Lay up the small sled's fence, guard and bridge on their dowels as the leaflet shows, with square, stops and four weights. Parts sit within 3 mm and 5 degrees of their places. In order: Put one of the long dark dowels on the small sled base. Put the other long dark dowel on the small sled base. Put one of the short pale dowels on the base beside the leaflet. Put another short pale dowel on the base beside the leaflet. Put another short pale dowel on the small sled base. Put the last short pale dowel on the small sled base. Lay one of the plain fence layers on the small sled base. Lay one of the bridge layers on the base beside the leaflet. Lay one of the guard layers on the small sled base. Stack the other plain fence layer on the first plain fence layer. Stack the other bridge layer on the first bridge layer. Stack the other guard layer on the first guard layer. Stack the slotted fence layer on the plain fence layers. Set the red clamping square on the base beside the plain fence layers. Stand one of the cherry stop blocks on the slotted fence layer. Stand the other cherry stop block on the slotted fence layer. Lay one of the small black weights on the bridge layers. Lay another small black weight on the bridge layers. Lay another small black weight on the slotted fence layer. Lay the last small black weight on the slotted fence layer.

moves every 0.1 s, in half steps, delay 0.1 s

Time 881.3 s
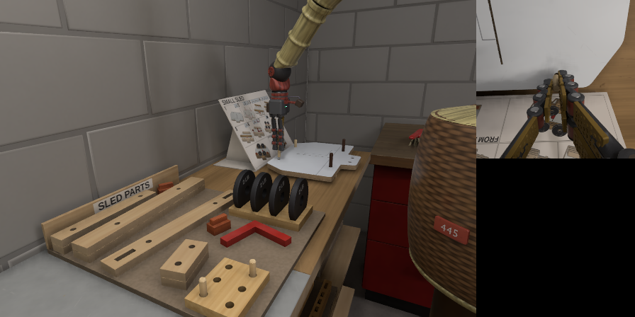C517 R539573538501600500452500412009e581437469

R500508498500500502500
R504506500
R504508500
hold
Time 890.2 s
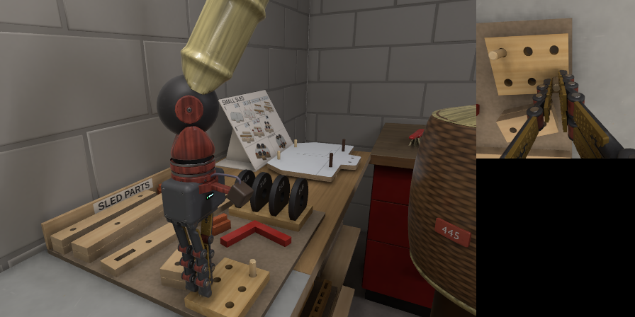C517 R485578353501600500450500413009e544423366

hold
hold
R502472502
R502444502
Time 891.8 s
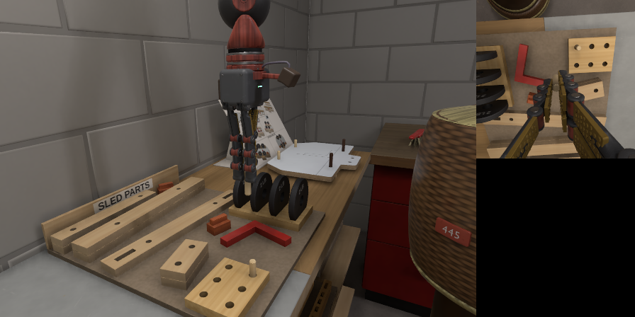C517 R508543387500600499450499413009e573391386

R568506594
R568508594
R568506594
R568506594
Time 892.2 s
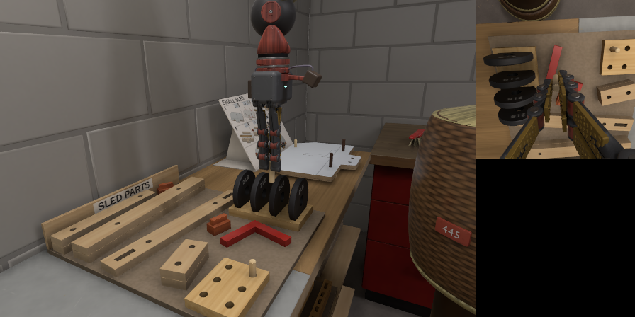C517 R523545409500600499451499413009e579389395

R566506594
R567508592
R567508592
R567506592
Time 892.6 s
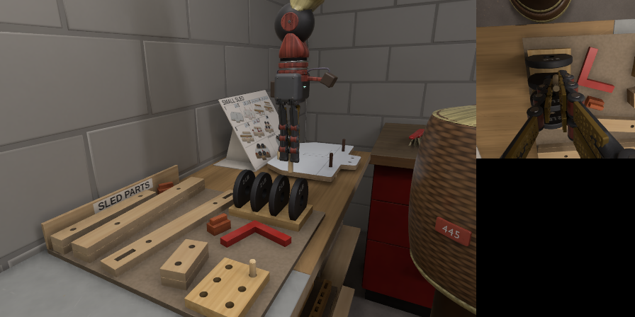C517 R534547425500600499451499413009e584388405

R568506594
R569506592
R569508592
R567506592
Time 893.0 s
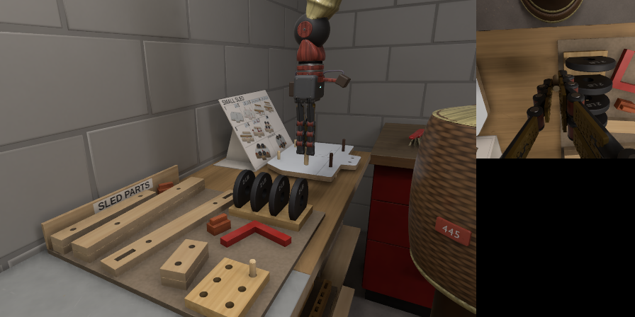C517 R549549447500600499451499413009e590389415

R568506594
R568506594
R568506594
R567506592504500498500
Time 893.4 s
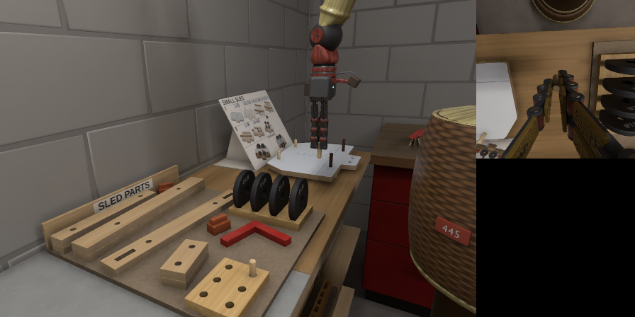C517 R561551464499600499451498413009e596391425

R567506592
R568506594
R570508594
R570508594
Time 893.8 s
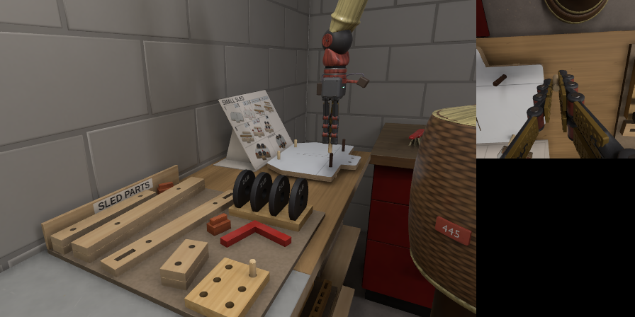C517 R574552483500600499451499413009e602394436

R567506592
R567506592
R567506592
R568508594
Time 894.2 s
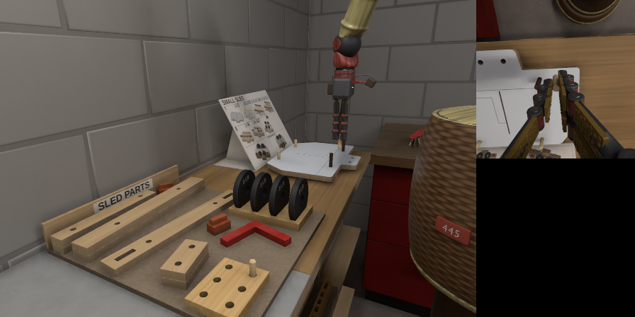C517 R587554502500600499451499413009e609399447

R568506594
R568506594
R567510590
R565518588
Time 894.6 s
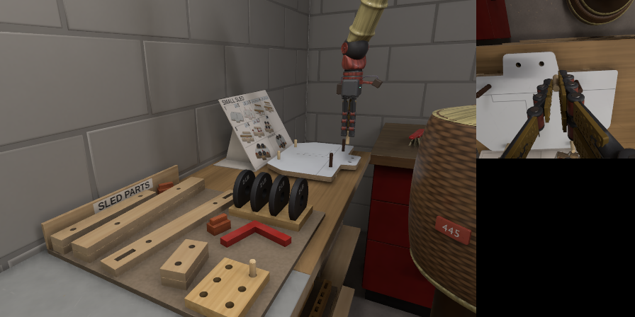C517 R601556521500600499451499413009e616406457

R557540579
R546562563
R528570538
R513562515
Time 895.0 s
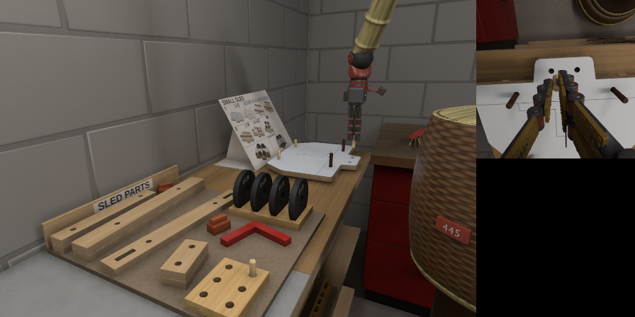C517 R610567535500600499451499413009e620418469

R504536500
R500512496
hold
hold
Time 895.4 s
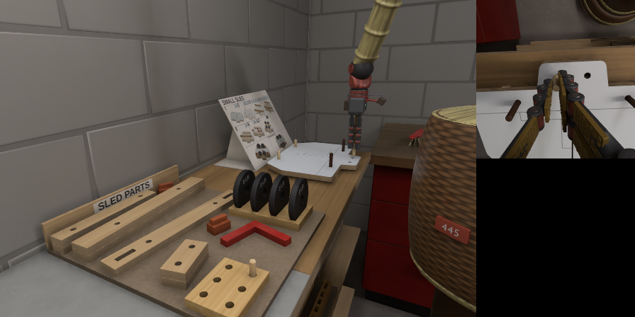C517 R611572535500600500451500413009e620421470

hold
hold
R498498498
hold
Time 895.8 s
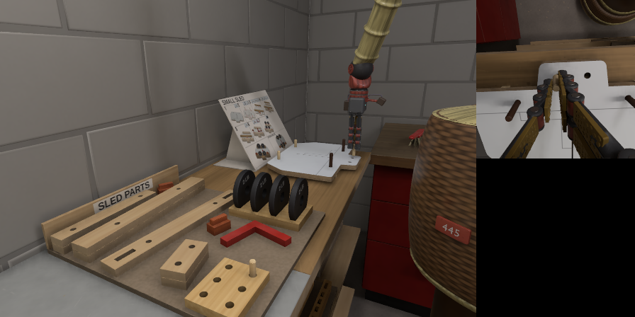C517 R610573535500600500451500413009e620421471

R498496496
hold
hold
hold
R498502498
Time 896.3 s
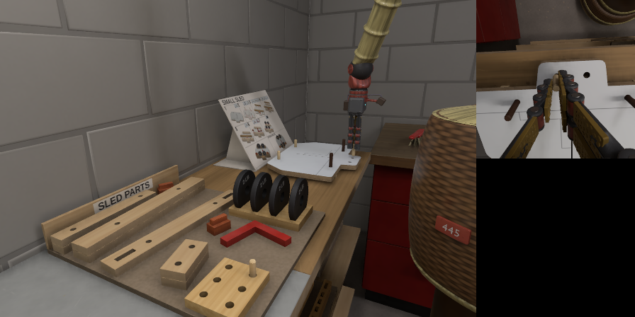C517 R610573535500600500451500413009e620421470

R496508496
R496510496
R498508498
R500506498
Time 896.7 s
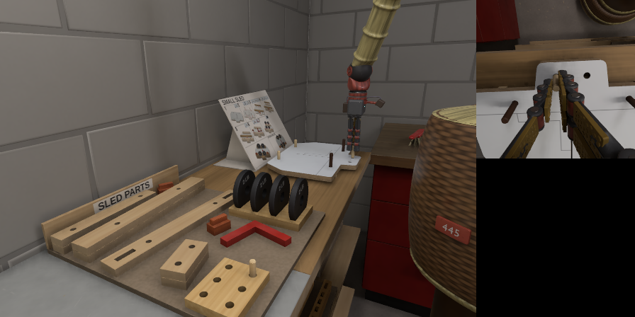C517 R610575535500600500451500413009e620423471

R500506496
R500504498
hold
hold
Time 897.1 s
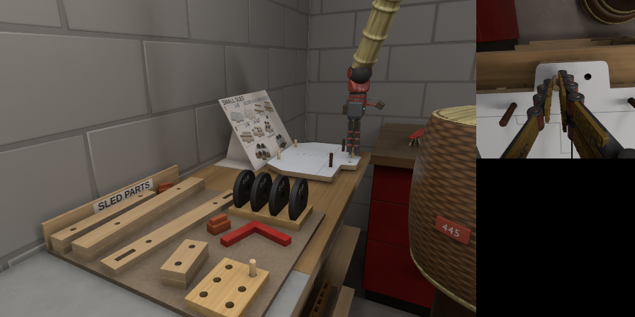C517 R610576535500600500451500413009e620424472

hold
hold
hold
R500496496
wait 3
R500506498
R500514498
R500512496
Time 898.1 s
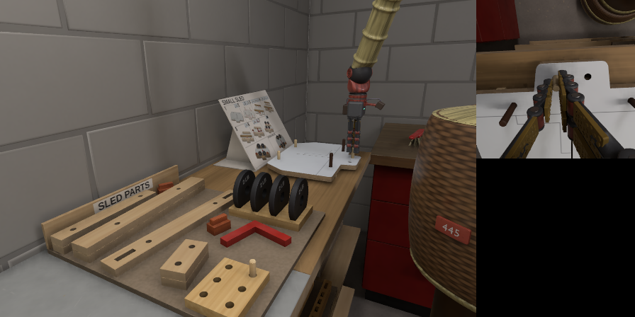C517 R610578535500600500451500413009e620425472

hold
hold
R500500496500500500516
hold
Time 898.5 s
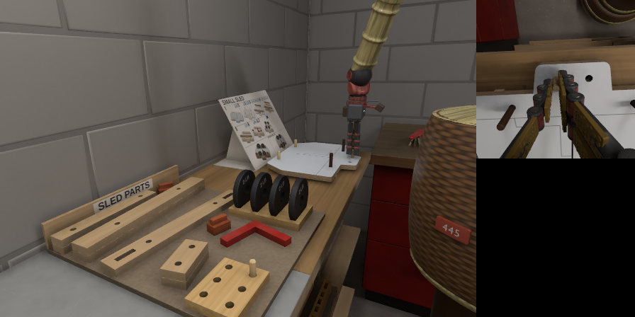C517 R610578535500600500451500413009e620425472

hold
hold
R500498498
hold
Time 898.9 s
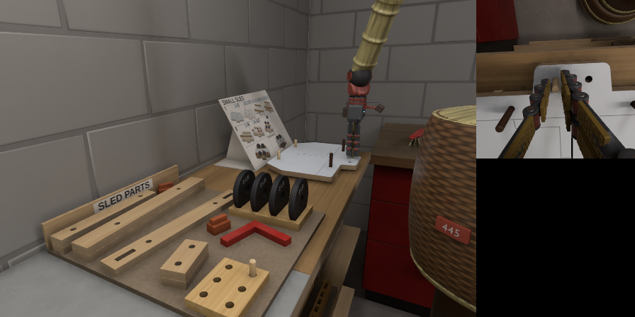C517 R610579535500600500451500413025e620425473

hold
hold
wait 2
R500472498
R498444494
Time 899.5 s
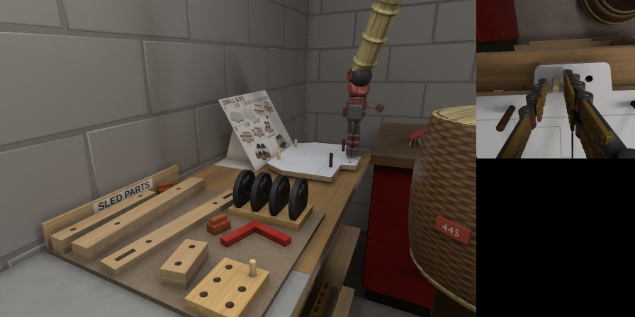C517 R610578535500600500451500413025e620424472

R491422475
R481426443498500500504
R469448416
R462478398
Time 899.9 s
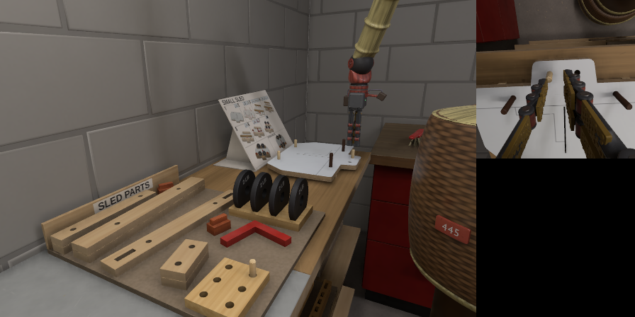C517 R607564528500600500451500413025e618411462

R460498390
R458498390
R456498392
R456498390
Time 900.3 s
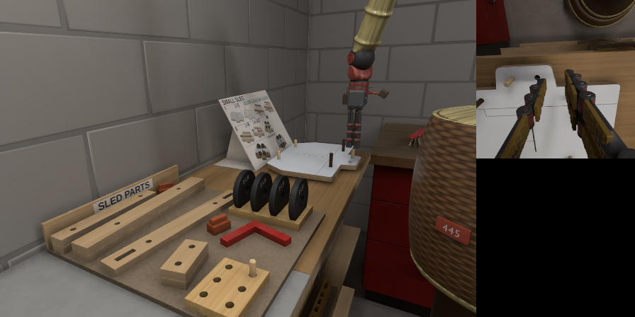C517 R599564506500600500451500413029e613404452

R456498390
R456498392
R454498394
R450498395
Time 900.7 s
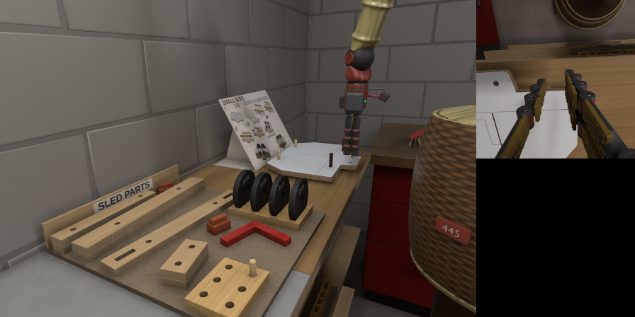C517 R589564484501600500451501413029e606399442

R450498395
R448498397
R446496397
R446498397
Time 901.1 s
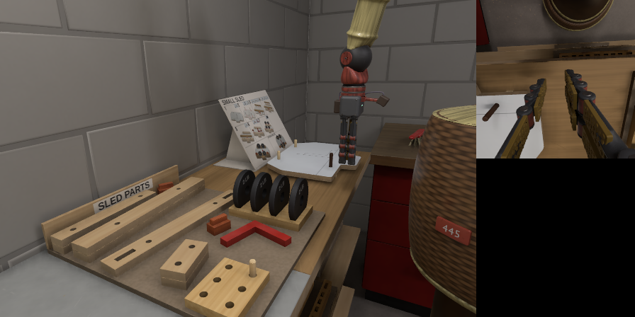C517 R578564463501600500451501413029e598397431

R444498399
R442498401
R440498401
R440498401
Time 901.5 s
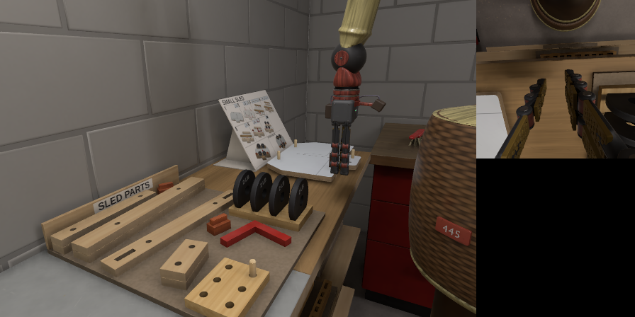C517 R567564442501600501451501413029e589395419

R438496401
R436498402498500502500
R434498404
R432498406
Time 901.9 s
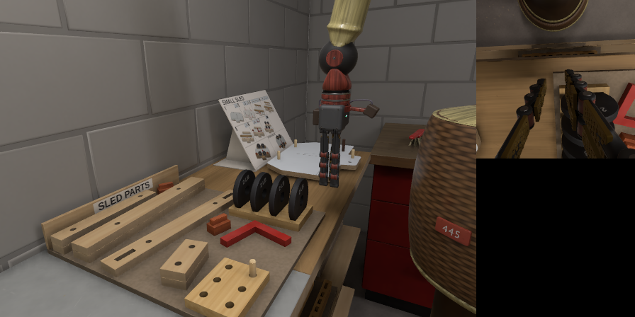C517 R554564422501600501451502413029e580395407

R430496406
R428498406
R427498408
R427496410
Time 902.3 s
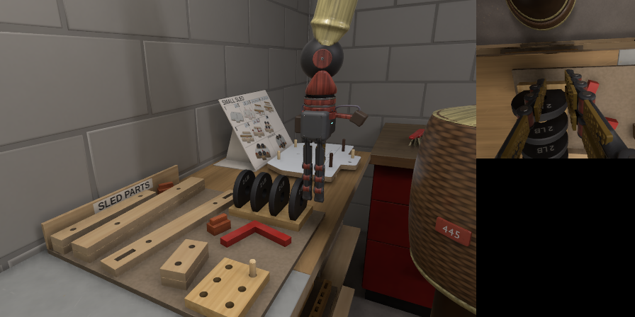C517 R537564401501600501451502413029e573397394

R427496410
R425498410
R421498412
R421498414
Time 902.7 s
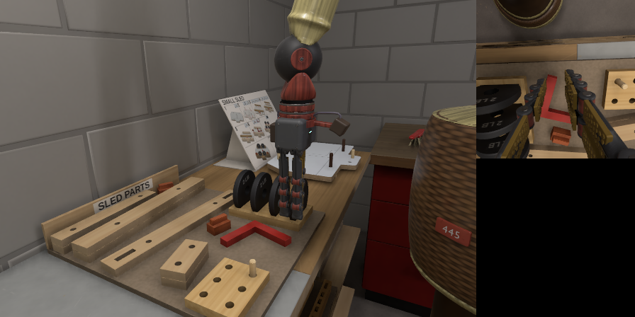C517 R522564383501600501451502413029e566400383

R423496416
R427496420
R442496437
R459496456
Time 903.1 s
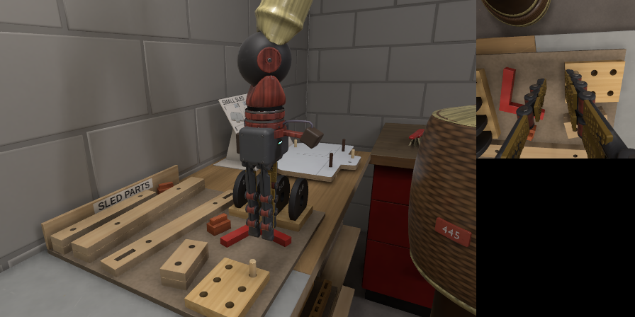C517 R509564369501600501451501413029e560405374

R479498479
R492496492
hold
R502496502
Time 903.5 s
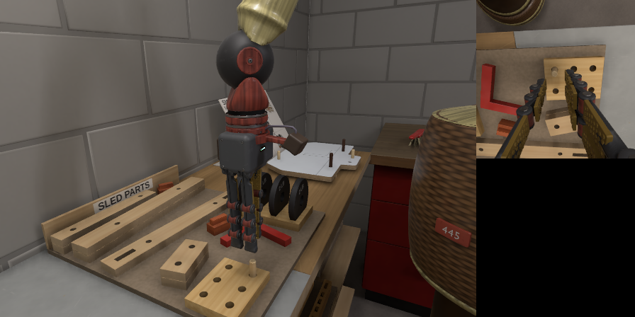C517 R504564364501600500451501413029e559406373

hold
hold
R502498502
R502498504
hold
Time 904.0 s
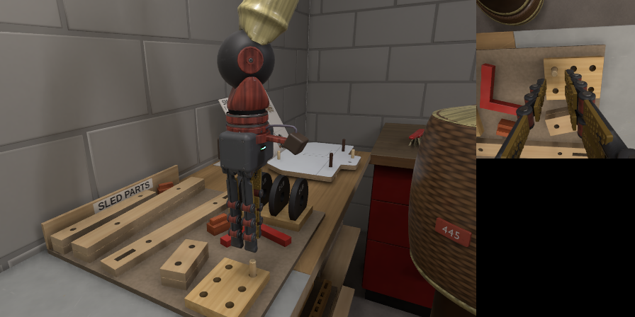C517 R505564365500600500451500413029e559406373

hold
hold
R506518500
R508538500
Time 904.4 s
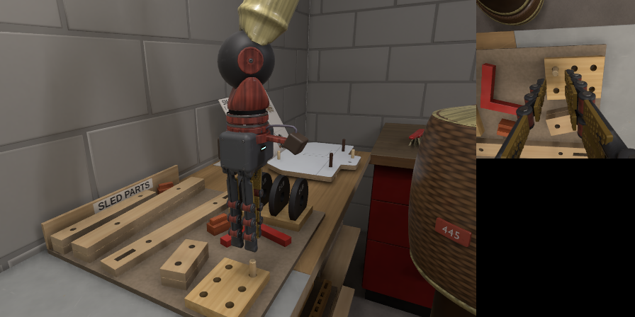C517 R504564365500600500451500413029e558406373

R508550500
R504546498
R504540500
R504532502
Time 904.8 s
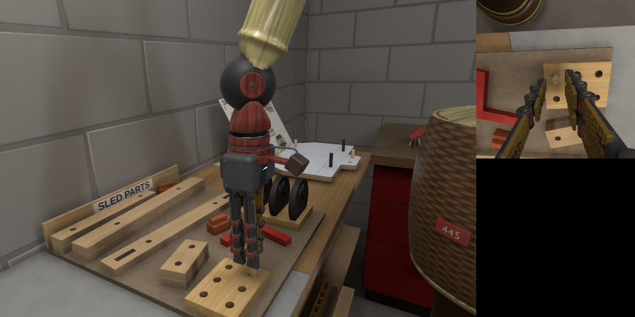C517 R505575364501600500451501413029e553414372

R502516502
hold
hold
hold
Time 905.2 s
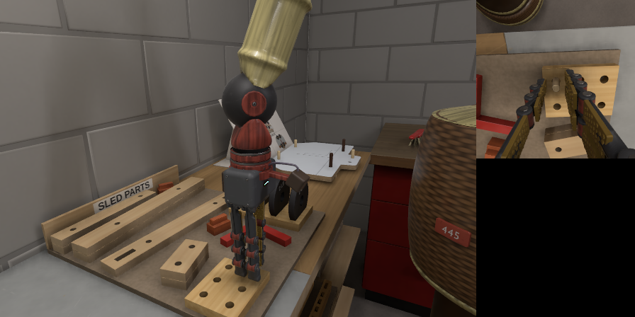C517 R506578365501600500451500413029e552415372

hold
R500496500500500500471
hold
hold
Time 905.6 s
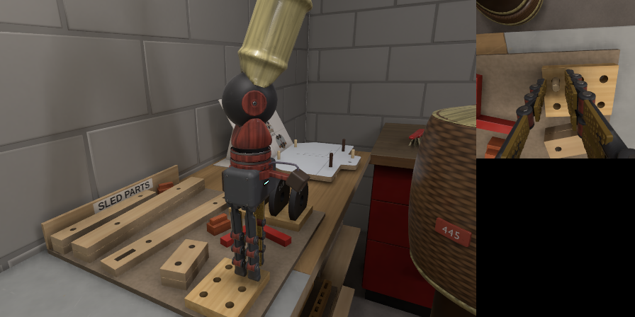C517 R505578364501600500451500413028e552415372

hold
hold
hold
hold
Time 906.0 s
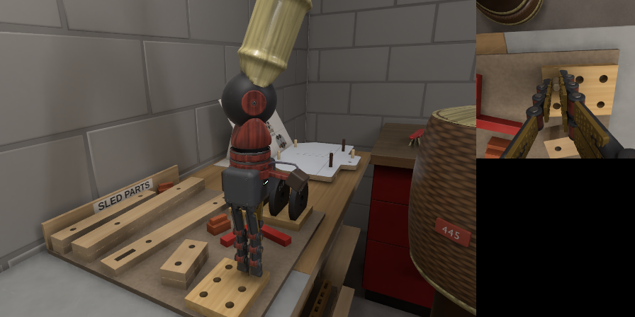C517 R505578365501600500451500413010e552415372

hold
hold
hold
hold
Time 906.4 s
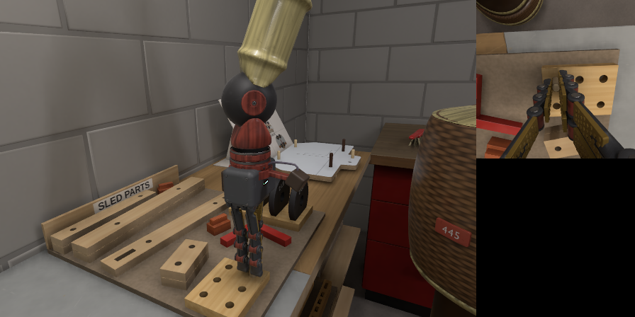C517 R505578365501600500451500413009e552415372

hold
R502472502
R506450506
R528444528
R557460555
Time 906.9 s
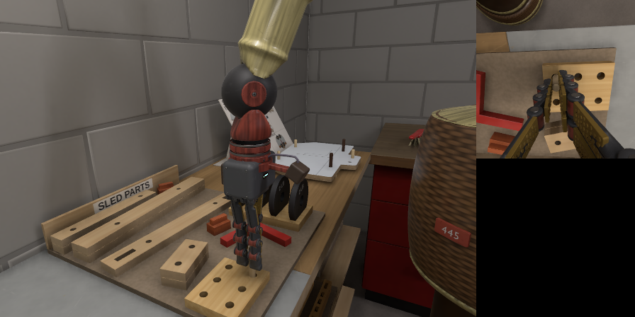C517 R506572365500600500451500413009e557409373

R572476574
R577488582
R579496584
R579498584
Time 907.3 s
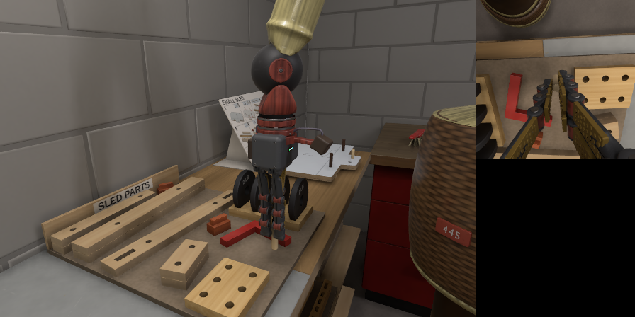C517 R520568380500600499451499413009e564403383

R579496584
R577494586
R577496588
R575496588
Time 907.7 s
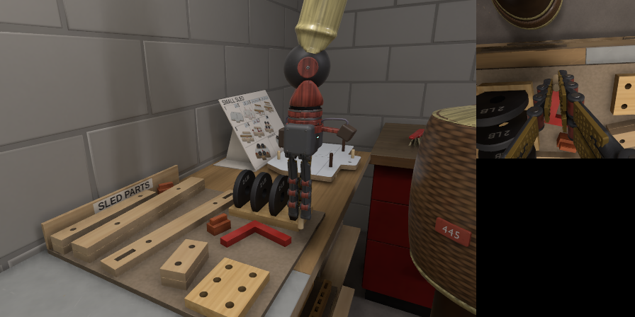C517 R536568398500600499451499413009e571399395

R573496590
R571496592
R571496592
R569496592
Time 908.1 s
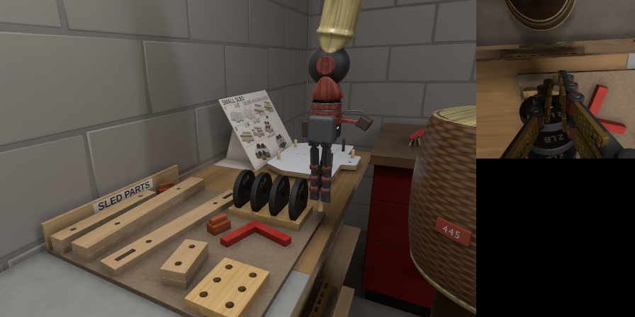C517 R552567418500600499451499413009e579398408

R566494594
R566494596
R564496596
R564496598
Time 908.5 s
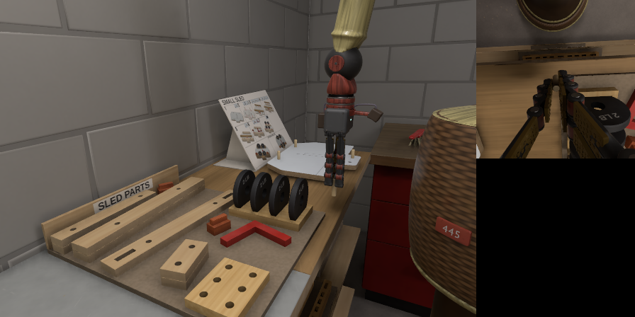C517 R564567435500600499451499413009e588397421

R560496599
R558494601
R558496601
R556496601
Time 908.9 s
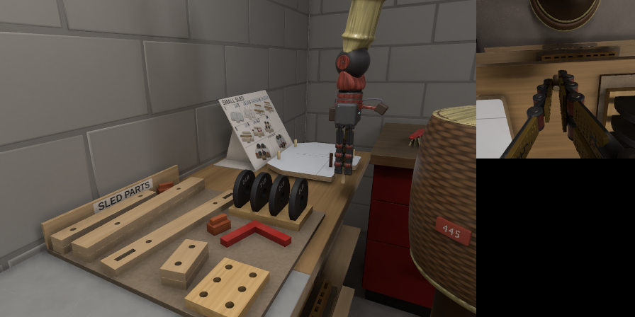C517 R577566458499600499451499413009e597398433

R554494603
R552494605
R550496605
R548496605
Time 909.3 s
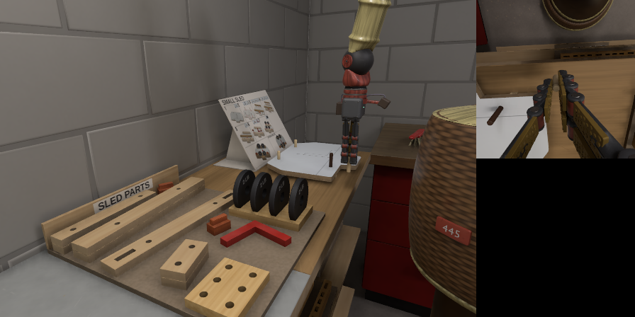C517 R586566476500600499451499413009e605401443

R546494608502498498500
R544494608
R542494608
R542496606
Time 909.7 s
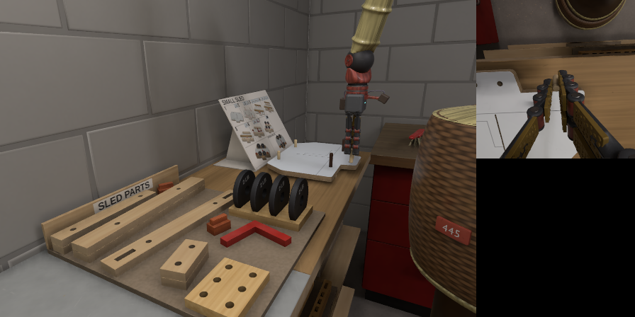C517 R595565498500600499452499413009e612405453

R540502606
R536510600
R526528571
R514540537
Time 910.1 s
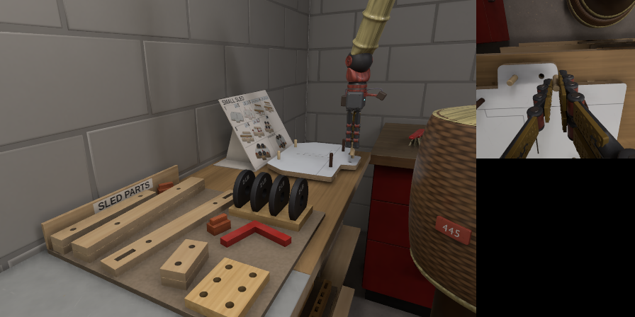C517 R603567519500600498452499413009e616413463

R505532510
R500510500
hold
hold
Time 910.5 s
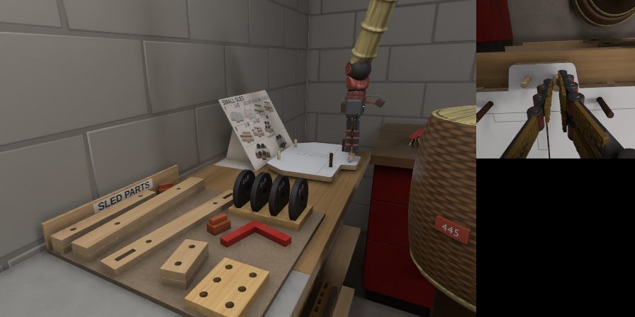C517 R604572523501600499452500413009e616416465

hold
hold
hold
hold
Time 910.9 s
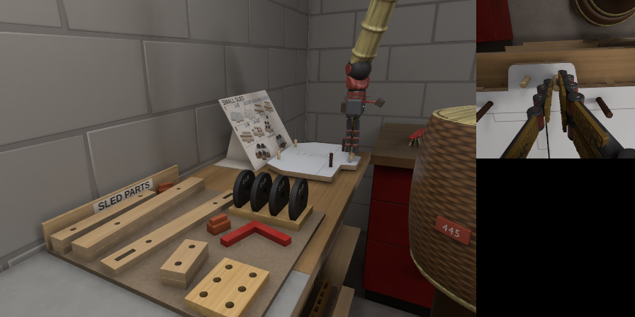C517 R604572522501600499452500413009e616416465

R500496496
hold
hold
R500498498
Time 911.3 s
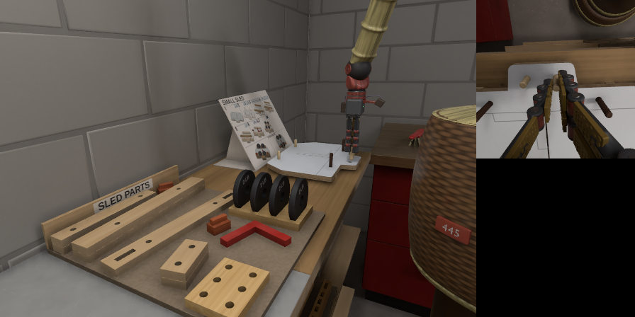C517 R604572522501600499452500413009e616416465

R498500498
R494506500
R494510500
R496510500
R500508498
